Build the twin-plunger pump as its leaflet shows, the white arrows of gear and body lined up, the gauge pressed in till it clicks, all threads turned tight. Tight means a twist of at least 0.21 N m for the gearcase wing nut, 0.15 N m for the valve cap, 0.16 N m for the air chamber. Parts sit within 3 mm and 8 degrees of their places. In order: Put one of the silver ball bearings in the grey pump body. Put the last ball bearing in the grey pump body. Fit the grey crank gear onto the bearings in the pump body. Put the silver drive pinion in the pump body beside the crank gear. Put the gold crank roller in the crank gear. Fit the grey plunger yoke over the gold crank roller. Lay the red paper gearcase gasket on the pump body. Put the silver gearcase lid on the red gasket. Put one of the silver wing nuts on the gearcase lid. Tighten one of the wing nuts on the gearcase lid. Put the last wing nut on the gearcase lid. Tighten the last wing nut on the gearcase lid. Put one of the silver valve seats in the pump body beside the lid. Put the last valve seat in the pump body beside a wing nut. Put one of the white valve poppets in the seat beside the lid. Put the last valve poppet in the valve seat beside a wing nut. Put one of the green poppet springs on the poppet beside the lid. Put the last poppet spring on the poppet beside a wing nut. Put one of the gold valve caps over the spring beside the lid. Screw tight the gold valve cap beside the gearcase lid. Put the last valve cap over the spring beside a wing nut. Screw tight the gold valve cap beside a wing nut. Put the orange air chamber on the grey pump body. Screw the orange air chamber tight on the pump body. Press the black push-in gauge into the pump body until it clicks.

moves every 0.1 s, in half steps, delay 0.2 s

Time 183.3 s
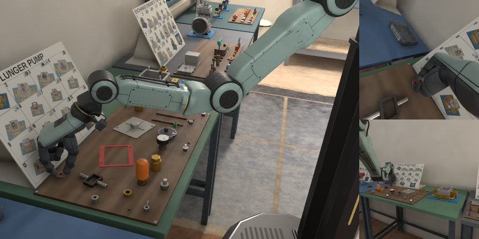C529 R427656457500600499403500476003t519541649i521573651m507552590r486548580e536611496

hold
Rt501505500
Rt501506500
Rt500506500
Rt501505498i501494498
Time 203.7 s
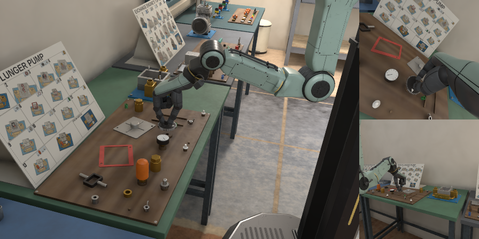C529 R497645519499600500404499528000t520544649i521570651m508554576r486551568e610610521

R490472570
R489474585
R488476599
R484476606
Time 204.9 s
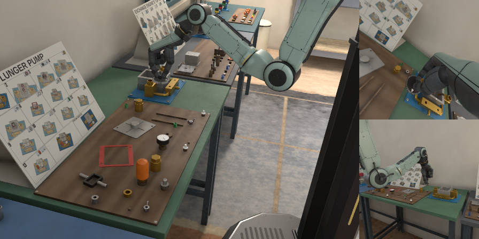C529 R488630582499600500404499527000t520544649i521570651m508554576r486551568e585607535

R486490610
R486502606
R489524585
R491546561
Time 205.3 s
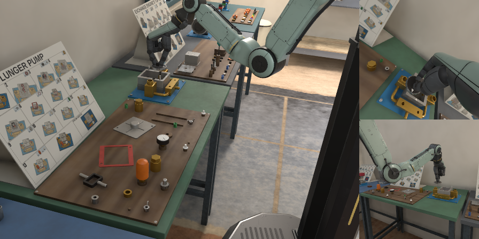C529 R485628606499600500404500527000t520544649i521570651m508554576r486551568e575601549

R495556532
R498554511
R500544500
R500530496
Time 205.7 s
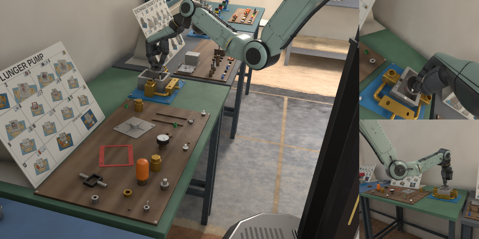C529 R483639615499600500404500527000t520544649i521570651m508554576r486551568e574599553

R500514496
R501504497500500500500
hold
hold
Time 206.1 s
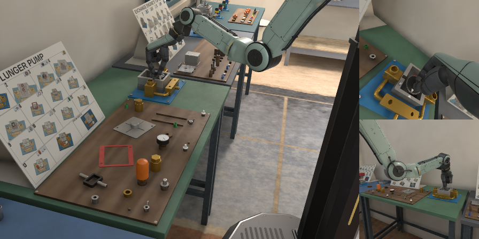C529 R483643615499600500404499527000t520544649i521570651m508554576r486551568e575600552

R499500498
R499504498500498500500
R499506498
R498506501
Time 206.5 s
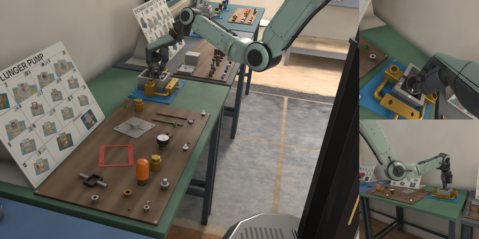C529 R483644614499600500404499526000t520544649i521570651m508554576r486551568e575600552

R500506500
R500506500
hold
R500504500
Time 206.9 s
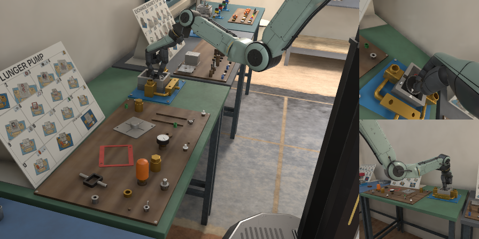C529 R483646614499600500404499526000t520544649i521570651m508554576r486551568e575600552

R500506500
R502508499
R502506499
hold
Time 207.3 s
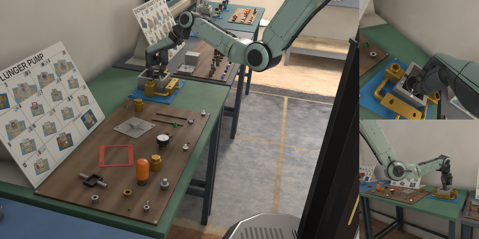C529 R483647614499600500403499526000t520544649i521570651m508554576r486551568e575600552

hold
R500500500t501506498i501493497
Rt500502499i500497499
Rt500499500i500501500
hold
Rt500499500i500501500
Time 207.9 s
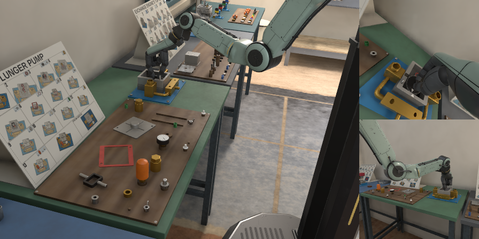C529 R483648615499600500403499526000t520543649i521570650m508554576r486551568e575600551

Rt500499500i500501500
Rt500497500i499503500
Rt500495500i499506500m500500502r500499503
Ri499504500m500497505r500499506
Rm500499508r500499506
Rm500500505r500499507
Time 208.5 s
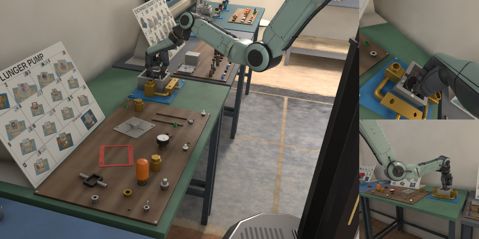C529 R483648615499600500403499526007t519538649i521575651m508554577r486551569e575600552

Rm500500503r500499506
R500498500m500500503r500499505
R500486500
R499470498m500500503
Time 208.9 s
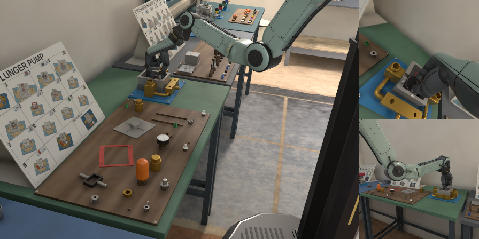C529 R483648615499600500403499526008t519537649i521576651m508552583r486549578e575600552

R500452496m500500503
R501442487
R503438463m500500503
R506444436500502500500m500501502
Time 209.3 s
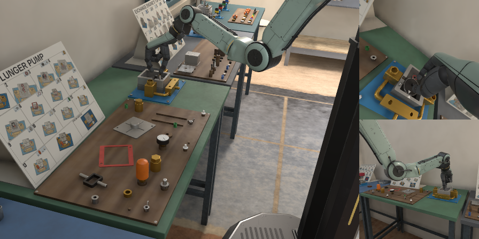C529 R483640614499600500404499526008t519537649i521576651m508552587r486549579e575600552

R509464411499506498500
R509484392499508498500
R509500383497510499500
R511510382497510499500
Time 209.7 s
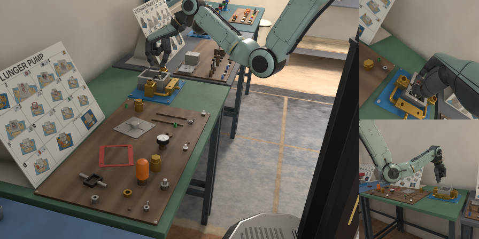C529 R485629595499600501405499530009t519537649i521576651m508553589r486549579e579604542

R512512384499510498500
R510512385500512500500
R509510383498512501500
R509510383497512499500
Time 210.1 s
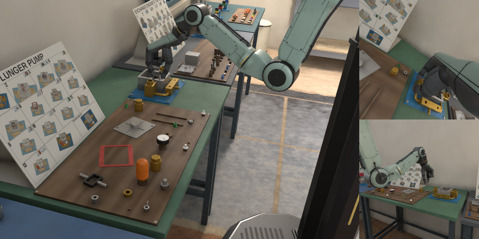C529 R487631573499600501407499537009t519537649i521576651m508553589r486549579e587607531

R510510385497514499500
R511512387497514499500
R511512387499512498500
R510510390500512500500
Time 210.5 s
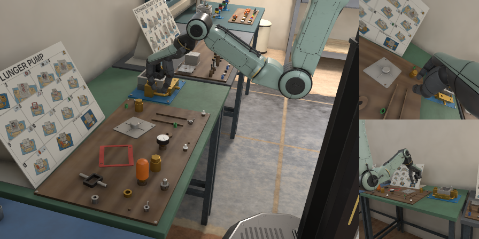C529 R490634544499600500412499548009t519537649i521576651m508553589r486549579e597610522

R510510390498514501500
R511510387497514499500
R510510385497512499500
R509510383497512499500
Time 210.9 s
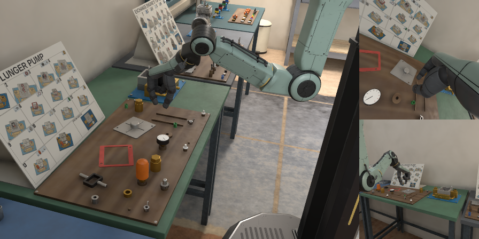C529 R492636519499600501418499557009t519537649i521576651m508553589r486549579e599610519

R510510385497512499500
R510510385497512499500
R509510383497512497500
R508510384499510496500
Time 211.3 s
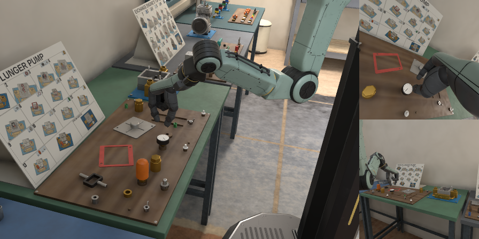C529 R494638494498600501424498565009t519537649i521576651m508553589r486549579e594609514

R508510386499508498500
R509510388497508499500
R510512396497506499500
R508514407497504499500
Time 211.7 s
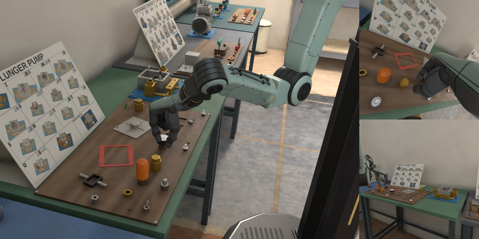C529 R497640468499600501429499571009t519537649i521576651m508553589r486549579e585606503

R505520423
R505524440
R504524464499500498500
R503524484
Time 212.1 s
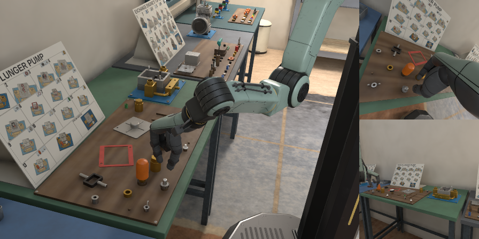C529 R498644452499600501431499572009t519537649i521576651m508553589r486549579e582603495

R500516496
R500506500
hold
R500500500
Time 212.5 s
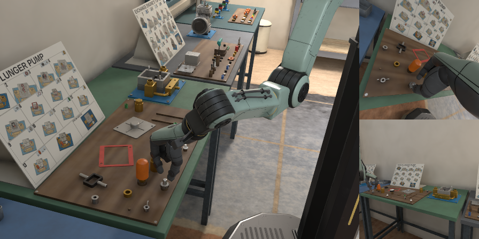C529 R498648449500600500431500572009t519537649i521576651m508553589r486549579e581602492

hold
R500506500
R498514501
R498518501
R499518498498500501500
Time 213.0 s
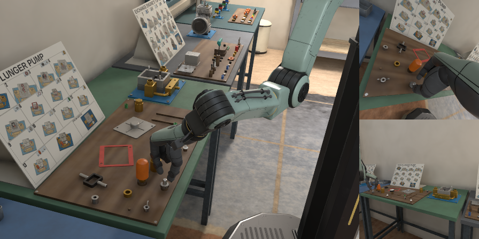C529 R498649449500600500431500572009t519537649i521576651m508553589r486549579e581602492

R500518500
R500514500
R500506500
hold
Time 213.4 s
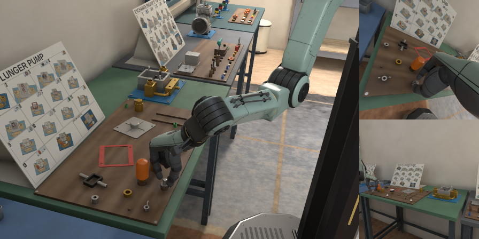C529 R498653449500600500431500572009t519537649i521576651m508553589r486549579e581603492

hold
Rt500503500i501495500
Rt500506500i501493500
Ri501493500
Rt500505500i501493500
Rt500501500
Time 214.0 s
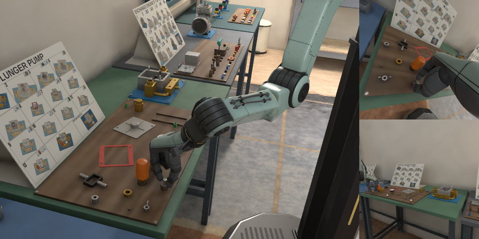C529 R498653449500600500431500572003t519540649i521571651m508553589r486549579e581603493

Rt501504499i501494498m500500499r500500499
Rt501509497i501491496m500499496r500500496
Ri501493497
Rt500511497i501491497m500500496r500500496
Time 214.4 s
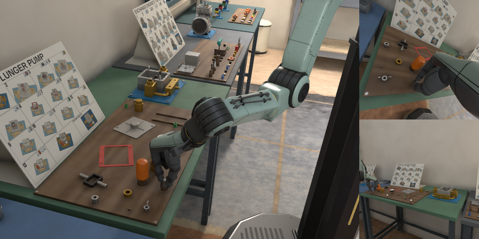C529 R498653449500600500431500572000t520541649i522568651m508553589r486549579e581603493

Rt501509497m500500496r500500497
R500498500t501509498m500500496r500500497
R500490500i502490497m500500496r500501497
R500482500
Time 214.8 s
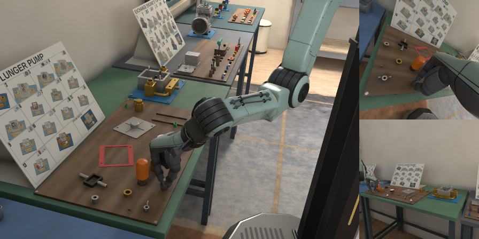C529 R498654449500600500431500572000t519543649i521569651m508552584r487549574e581603493

R500474500m500500496r500501497
R500474500
R500484500m500500497r500501497
Rm500501498
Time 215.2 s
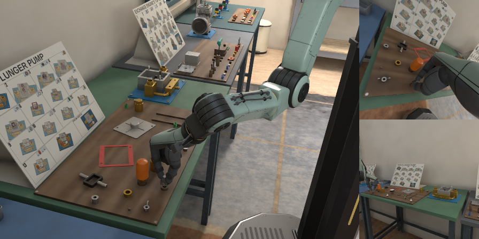C529 R498649449500600499431500572000t519543649i522569651m508552579r486550570e581603492

hold
hold
R499484503
R499468509
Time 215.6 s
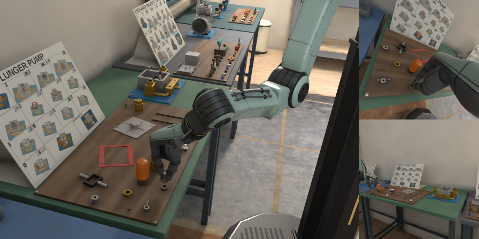C529 R498648449500600500431500572000t519543649i522569651m508553576r486551568e581602492

R497460525
R494460545
R490466570500502500500
R488474588500506500500
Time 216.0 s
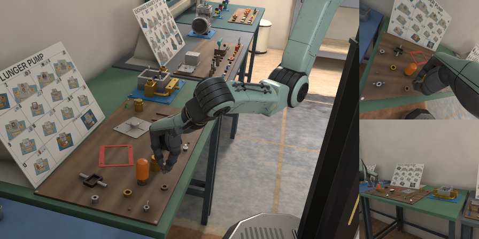C529 R498641452500600499431500572000t520543649i522569651m508553576r486551568e581603493

R486482604502510499500
R485490613502514499500
R484494615502516499500
R484494615502518499500
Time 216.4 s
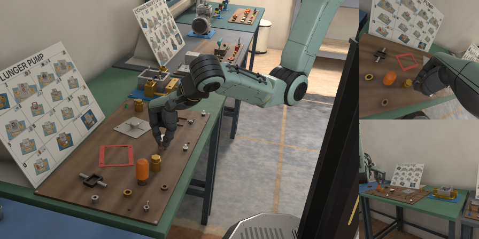C529 R494636476500600499436501577000t520543649i522569651m508553576r486551568e583606503

R484494615503520501500
R482494616503520501500
R484496615502522499500
R484496615503522501500
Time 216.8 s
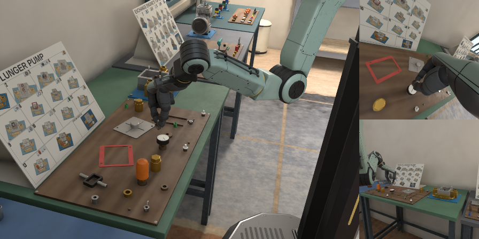C529 R491635501500600499447501585000t520543649i522569651m508553576r486551568e584607510

R482494616503522501500
R482494616503524501500
R482494616503526501500
R484494615502524499500
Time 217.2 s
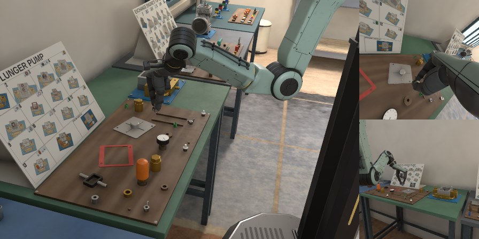C529 R487633527500600499463501593000t520543649i522569651m508553576r486551568e581607516

R482494616502524499500
R482494616503524501500
R482494616503524501500
R482494616503522501500
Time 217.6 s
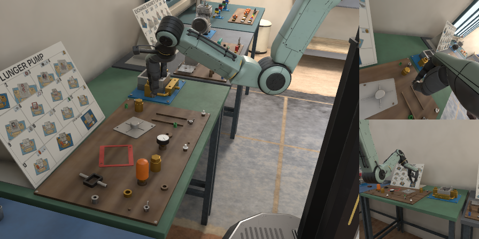C529 R484632552500600499480501598000t520543649i522569651m508553576r486551568e574605521

R482492616503522501500
R482492616503522501500
R480494617503520501500
R481494614502518499500
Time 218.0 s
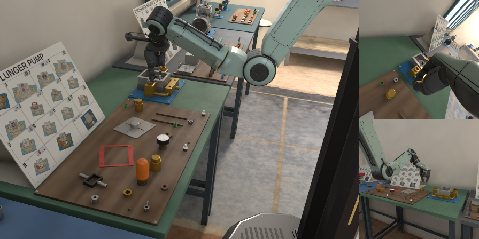C529 R480631575500600499495501600000t519543649i522569651m508553576r486551568e567602528

R481496614502516499500
R482502611503514501500
R482514601503510501500
R485526585503506501500
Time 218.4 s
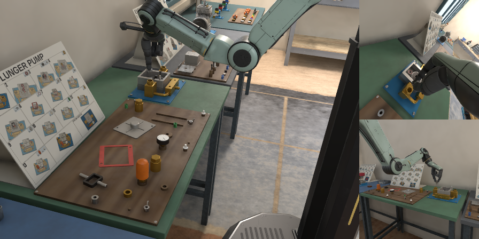C529 R476631603501600499509501600000t519543649i522569651m508553576r486551568e555593541

R490538557
R494546530t502509497m500501499r500501499
R497542510
R497532499
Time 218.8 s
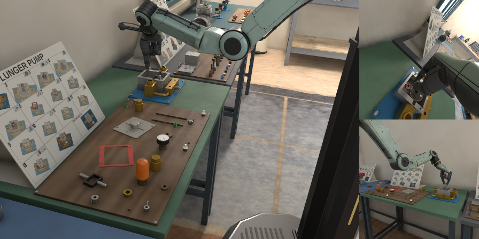C529 R475639617501600499512500599000t520543649i522569651m508554576r486551568e551589548

R499518496
hold
hold
hold
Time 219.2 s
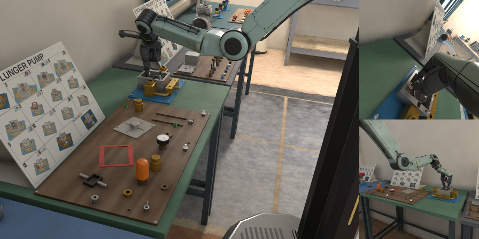C529 R474643617500600500512500599000t520543649i522569651m508554576r486552567e552589548

R500502500500502500500
R498506501
R498508501500502500500
R500508500
R500508500
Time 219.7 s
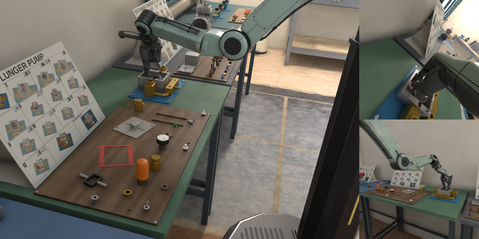C529 R474644617500600500513500599000t520543649i522569651m508554576r486552567e551589548

R500508500
R500506500
R500504500
R502506499
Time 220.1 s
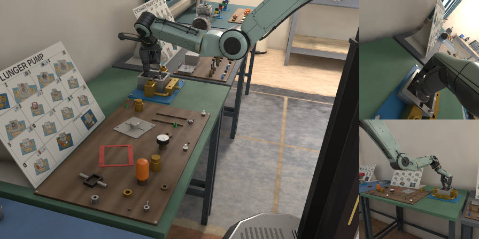C529 R474646617500600500513500599000t520543649i522569651m508554576r486552567e551589548

R501508497
R499508498
R500504500
hold
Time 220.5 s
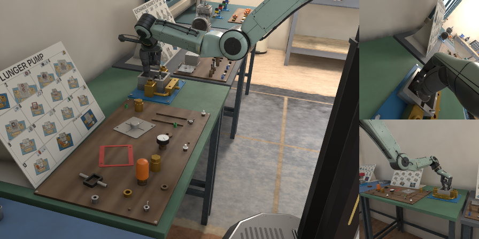C529 R474648617500600500513500599000t520543649i522569651m508554576r486552567e551589548

R500500500
hold
Rt501505499i501495499
Rt500501500i500499500
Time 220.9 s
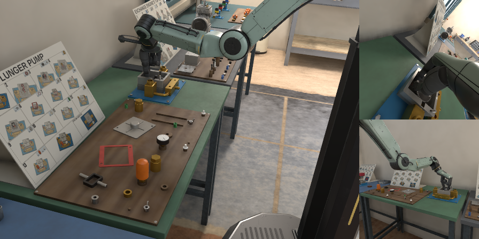C529 R474648617500600500513500599000t520543649i522569651m508554576r486552567e551589548

Rt500499500i500501500
hold
Rt500499500i500501500
Rt500499500i500501500
Rt500495500i499505500
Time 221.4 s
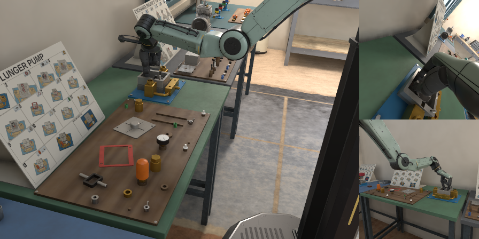C529 R474648617500600500513500599003t520541649i522570651m508554576r486552567e551589548

Ri499504499
Rt500498500m500500502r500499503
Rm500496505r500499506
R500492500m500499506r500499506
R500476500t500501500r500499506
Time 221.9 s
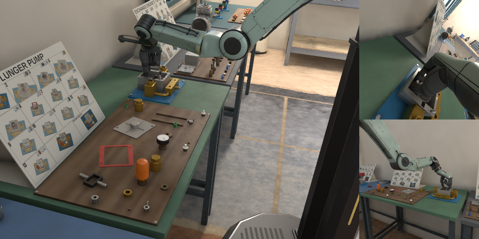C529 R474648617500600500513500599008t520537649i521574650m508554577r486551569e551589548

R500460496m500500503r500498505
R501448485m499502505r500498505
R500448461500498500500
R500456432500494500500m500501504r500500502
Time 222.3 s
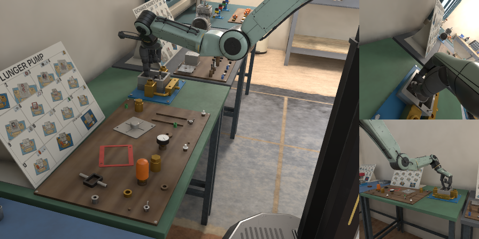C529 R474643617500600500513500599007t520538649i521575650m508553582r487550576e551589548

R500468408499488498500r500500501
R500482391499480498500m500500502
R500494380499474498500m500500502
R502498380499470498500m500499502
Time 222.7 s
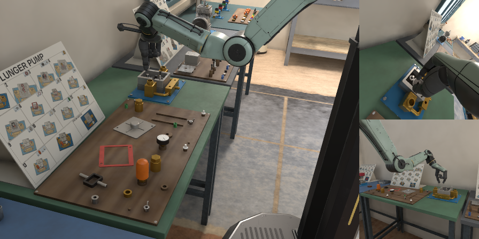C529 R474633600500600501507499600007t520538649i521575650m508553587r487549579e556595538

R502500380497468499500
R501500378497466499500m500499501
R499500379498462501500
R500500380498460501500
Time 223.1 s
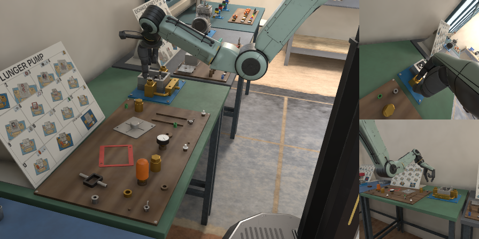C529 R474632574500600501484499599007t520538649i521575650m508553589r487548579e565601527

R502500380497458499500
R501500378497458499500
R499500379497456499500
R499500379497456499500
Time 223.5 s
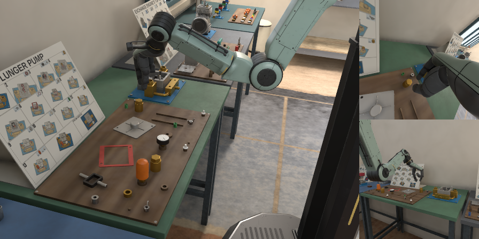C529 R474631547500600501455499589007t520538649i521575650m508552590r487548579e573604520

R499498379498456501500
R502498380498454501500
R502498380498454501500
R499500379497456499500
